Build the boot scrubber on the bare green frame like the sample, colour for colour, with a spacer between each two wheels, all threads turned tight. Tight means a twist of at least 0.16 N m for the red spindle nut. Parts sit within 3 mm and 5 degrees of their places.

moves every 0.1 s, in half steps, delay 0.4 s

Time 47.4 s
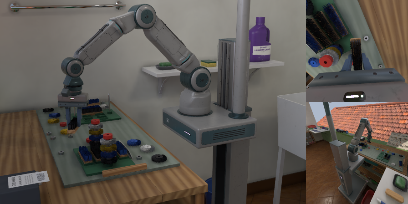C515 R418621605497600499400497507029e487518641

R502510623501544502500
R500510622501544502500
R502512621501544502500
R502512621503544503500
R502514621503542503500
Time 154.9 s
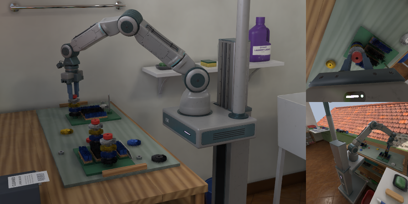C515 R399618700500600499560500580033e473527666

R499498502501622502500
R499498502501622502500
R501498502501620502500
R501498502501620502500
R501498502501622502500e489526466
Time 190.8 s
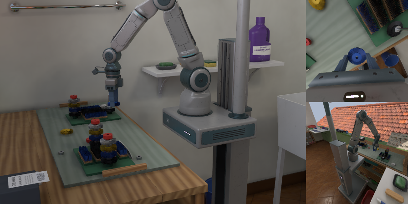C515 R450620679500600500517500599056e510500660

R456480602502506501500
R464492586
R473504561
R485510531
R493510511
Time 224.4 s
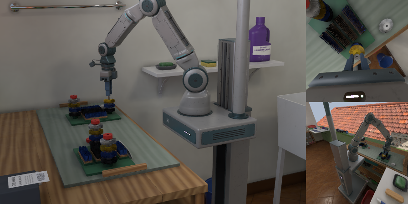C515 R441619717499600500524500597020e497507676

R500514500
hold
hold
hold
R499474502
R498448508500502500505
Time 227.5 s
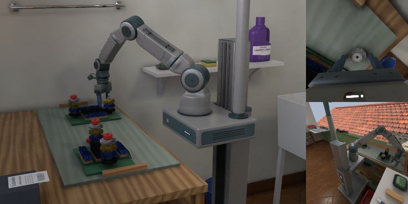C515 R429646755500600500543500590072e474534699

R500500500500500500460
R500500500500500500490
R500500500500500500490
R500500500500500500490
hold
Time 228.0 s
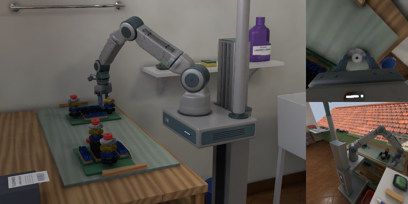C515 R429646755500600500543500590056e473535700

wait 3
R502478494
R502454484
R504432464
R507426444
R508426432
R511428428
R512430426
R511432422
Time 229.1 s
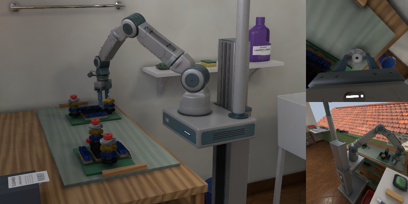C515 R429639752500600500543500590056e476530696

R511434422
R510442424
R509464438
R506486456
R502504478
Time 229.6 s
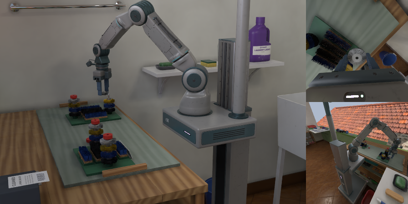C515 R431623736500600500543500590056e486515683

R498508493
R498508499
R498504501
R499502502
hold
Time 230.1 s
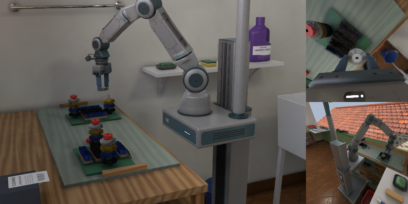C515 R433613720500600500543500590056e494509675

hold
hold
hold
R517500492
R533502484
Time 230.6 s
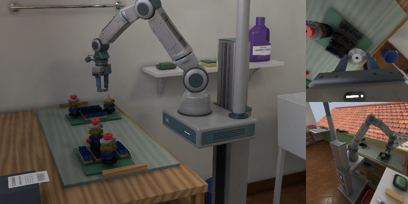C515 R433614720500600500543500590056e493509675

R540502482
R535504487
R521508491
R509508496
R502508499
R500512500
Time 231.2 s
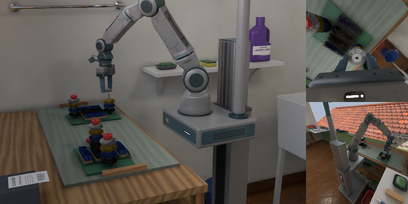C515 R438615718500600500543500590056e496507674

R500516500
R500520500
R500514500
hold
hold
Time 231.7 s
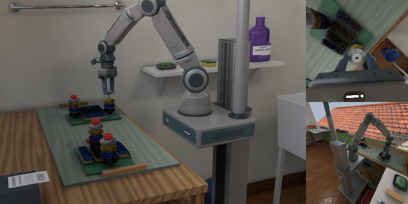C515 R441617717500600500543500590056e497506674

R500510500
R500520500500498500512
R500518500
hold
hold
hold
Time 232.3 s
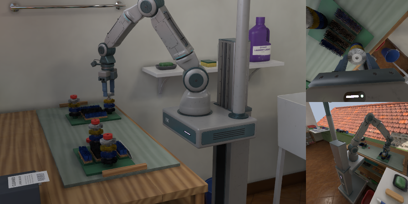C515 R441620717500600500543500590056e496507674

hold
R498476491
R498454479
R494452445499502502500
R491474411500502500493
R489494387500502500500
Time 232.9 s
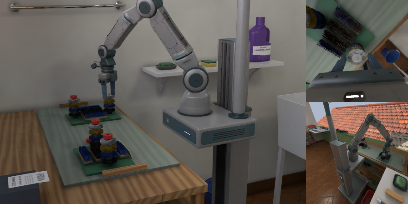C515 R441622717500600500542500591068e495508675

R488504383500502500494
R488510385
R488514385500504500496
R488516383
R490518383
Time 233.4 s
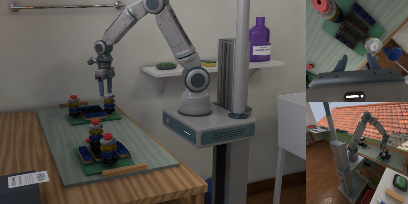C515 R439615698500600500544500590055e502504667

R490518385498502499500
R487520387498504499500
R487522387e490516445
R490524385499502502500
R490526385499502502500
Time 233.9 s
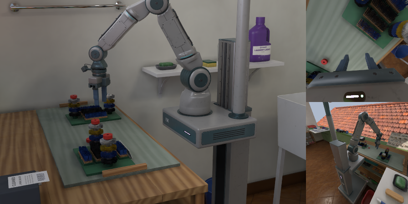C515 R436619669500600500546500589051e503504657

R489528387
R488534391500502500500
R491540396500502500500
R494544422
R496542453498502499500
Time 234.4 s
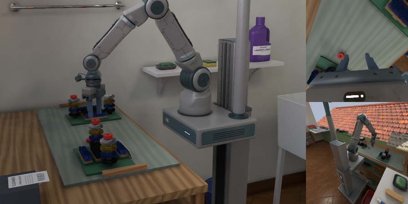C515 R433624641500600500548500588051e500508644

R495530480
R495516495
R498506501
hold
hold
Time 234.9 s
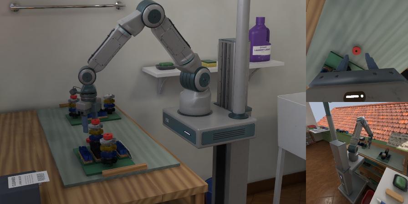C515 R431634621500600500549500587051e495516632

hold
R499522502
R499544504
R499554504
R499546502
R501526502
